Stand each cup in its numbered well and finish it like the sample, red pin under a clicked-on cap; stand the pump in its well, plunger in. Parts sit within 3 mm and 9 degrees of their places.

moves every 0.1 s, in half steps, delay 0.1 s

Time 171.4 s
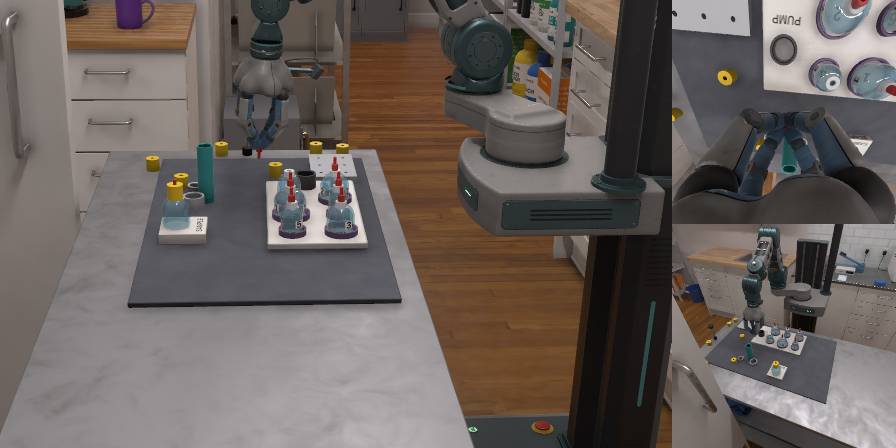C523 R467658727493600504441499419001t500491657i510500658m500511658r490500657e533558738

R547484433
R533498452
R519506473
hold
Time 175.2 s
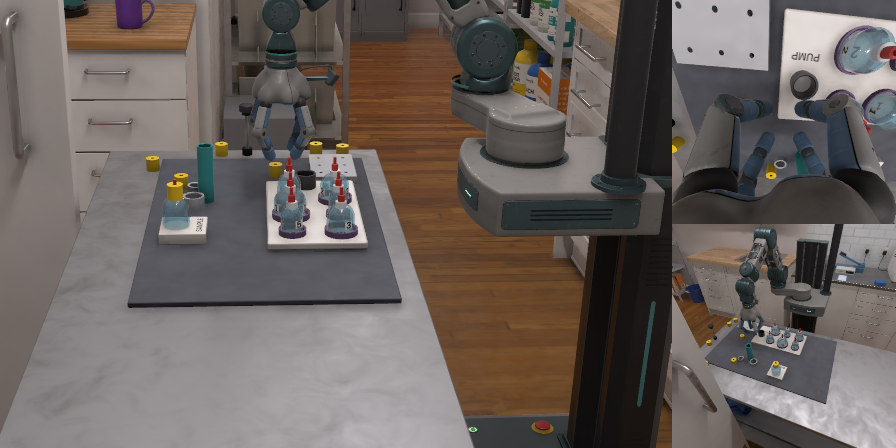C523 R472669746500600499442499419048t500467657i533500658m500533657r467500657e530563748

R483532573
R489530553
R494522530502502502500
R498510511
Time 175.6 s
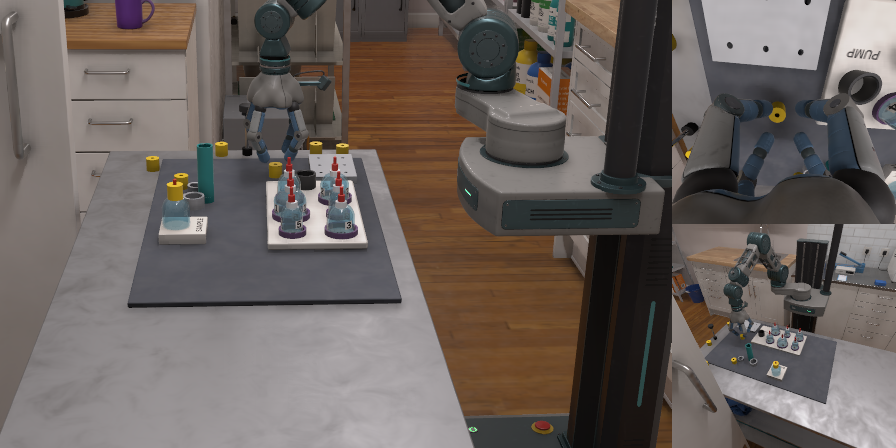C523 R469676760500600499442499419048t500466657i533500658m500534657r466500657e525567753

hold
hold
hold
R500516500
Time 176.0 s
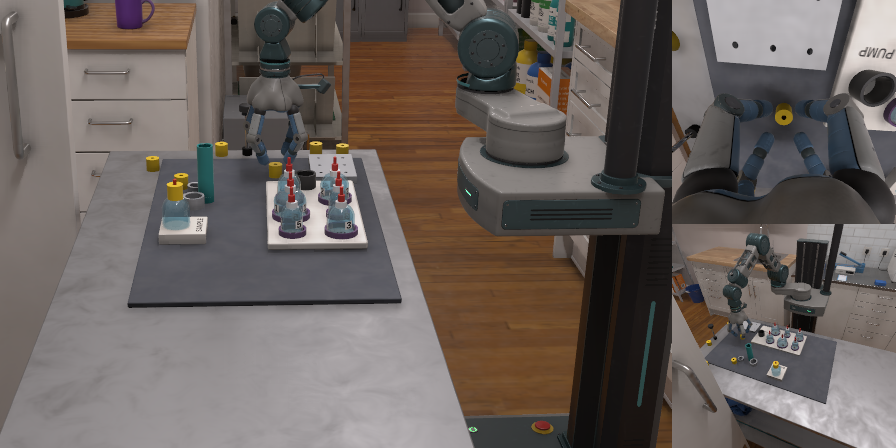C523 R468676761500600500441500419048t500466657i533500658m500534657r466500657e525567753

R500530500t500506500i494500500m500494500r505500500
R500534500t500512500i488500500m500488500r512500500
R500528500t500512500i488500500m500488500
R502516500t500512500i488500500m500488500r512500500
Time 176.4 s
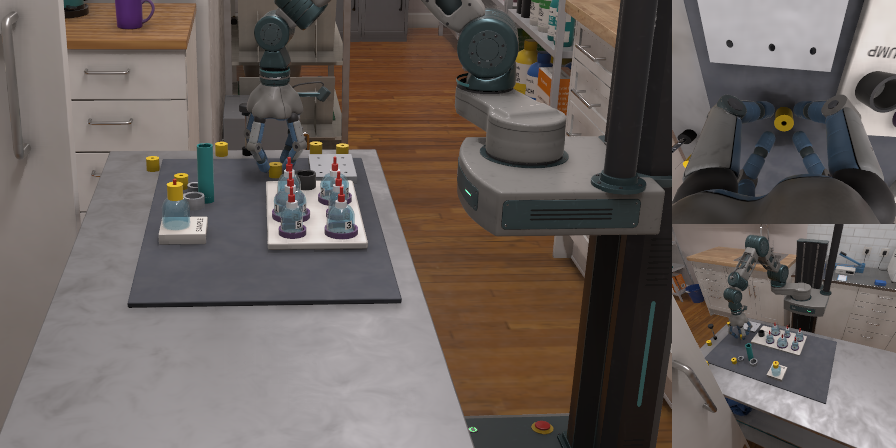C523 R468682761500600500441500419033t500474658i526500658m500527658r473500657e522570754

Rt500502499i496500499m500497499r503500499
Rt500508496i488500494m500488494r511500495
Rt500514491i478500486m500477486r521500487
Rt500519489i471500482m500471482r528500483
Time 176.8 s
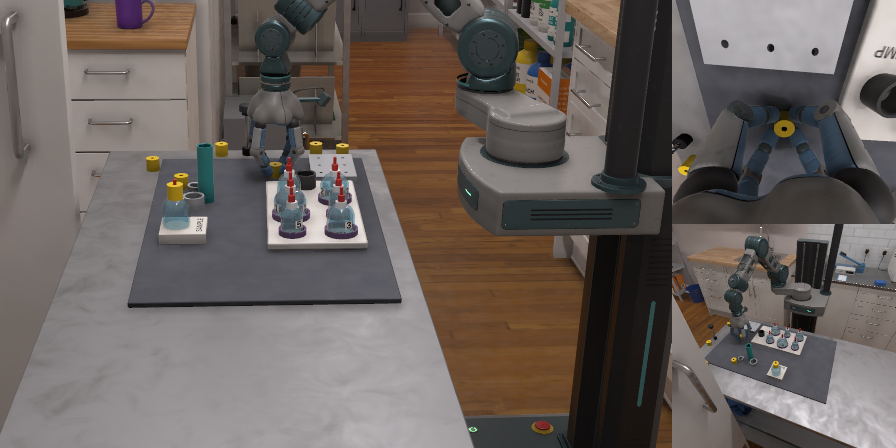C523 R469683761500600500441500419022t500480657i520500657m500521657r479500657e522570754

R500500500m500471482
Rr527500483
R500488498m500471482
R501468496
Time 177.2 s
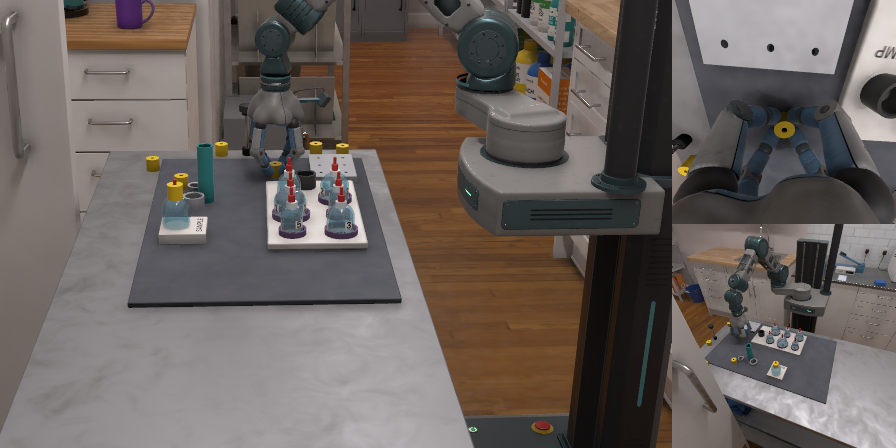C523 R469683761500600500441500419021t500481656i520500656m500521657r480500656e522570754

R506446482
R516430458
R523426434t500518490i471500482m500470481r528500483
R530434418
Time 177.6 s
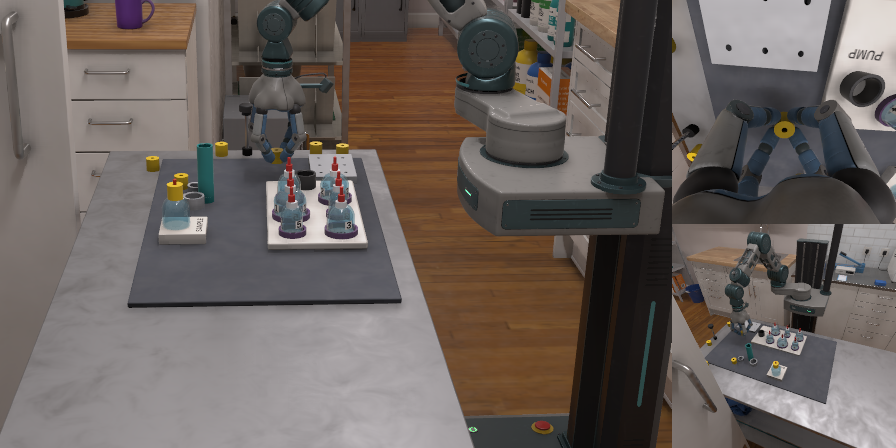C523 R471671755499600500441499419021t500481656i520500656m500521657r480500656e531562749

R534448409
R534456403
R536462398e541482471
R538468398
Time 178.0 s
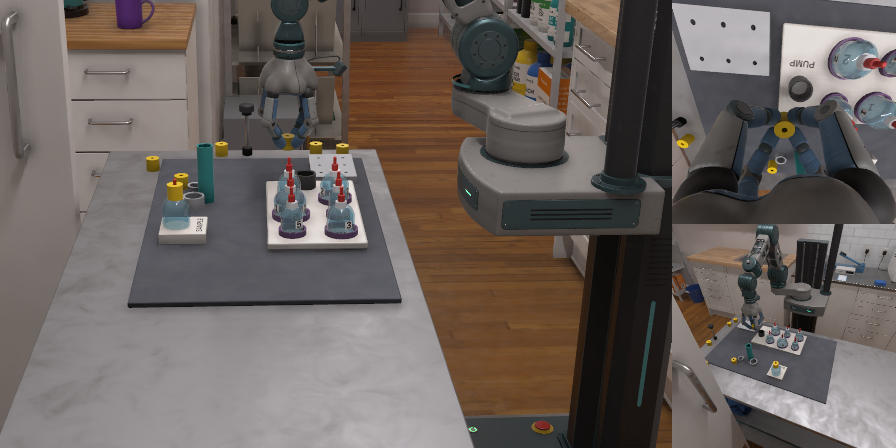C523 R478660736499600500441500419020t500481656i520500656m500520657r480500656e540556742

R539472398
R537474396
R535476396500498500500
R537476396
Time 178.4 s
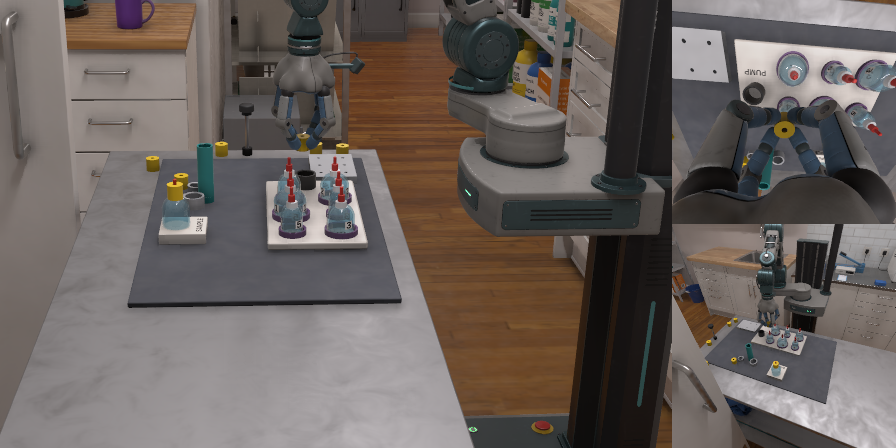C523 R486654714499600500441500419020t500481656i520500656m500520657r480500656e545553737

R537476396
R537480396
R536490398
R534502403
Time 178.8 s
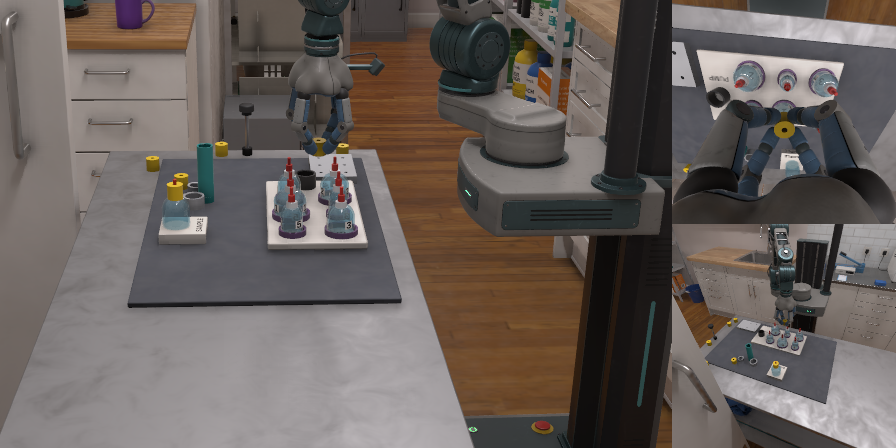C523 R494650692498600501441500419020t500481656i520500656m500520657r480500656e545552731

R528518422498500500500
R518534451
R510534478
hold
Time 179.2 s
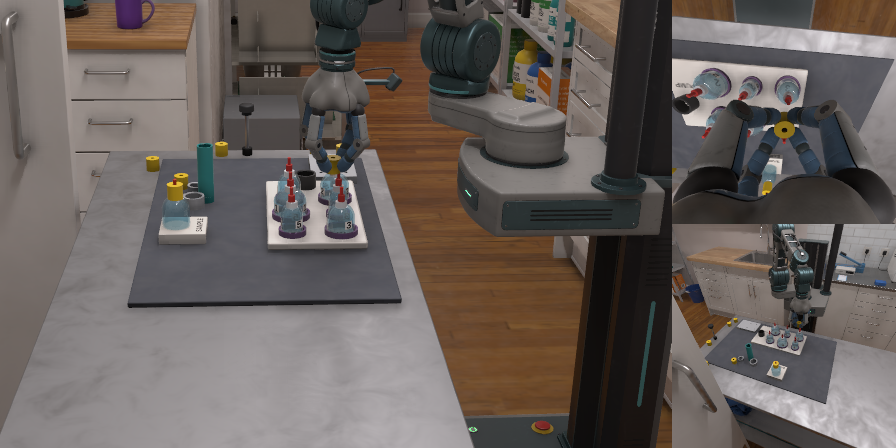C523 R499654678498600501441499419020t500481656i520500656m500520657r480500656e542553724

hold
hold
hold
R511514502498500500500
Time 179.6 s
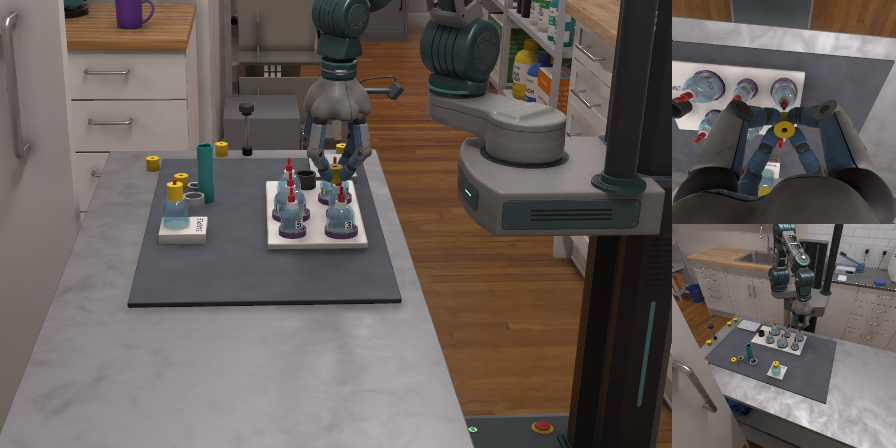C523 R499655678498600500441499419020t500481656i520500656m500520657r480500656e542553724

R522528506
R518538506498500500500
R507542503e494512489
R500536500
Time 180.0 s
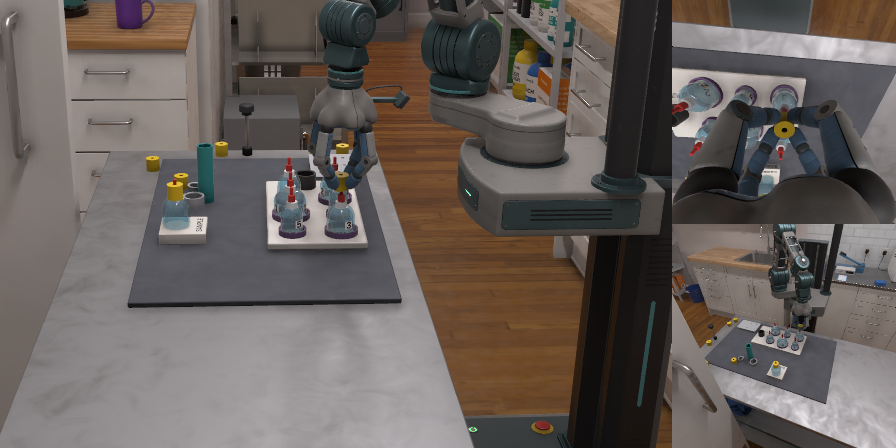C523 R502661679498600499441498419020t500481656i520500656m500520657r480500656e541554723

R500526500
R500522500
R500522500t500517491i471501482m500469480r528501483
hold
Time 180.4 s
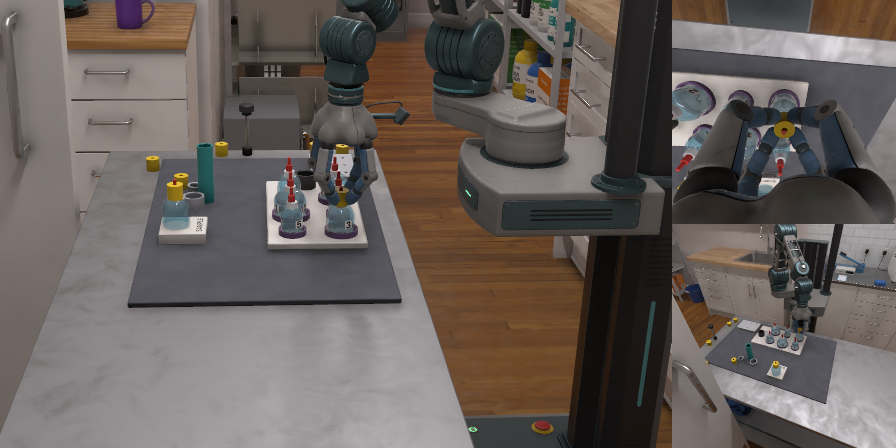C523 R502667679498600499441498419020t500481656i519500656m500520657r480500656e540556721

hold
R500504500
R500500500
R500496500
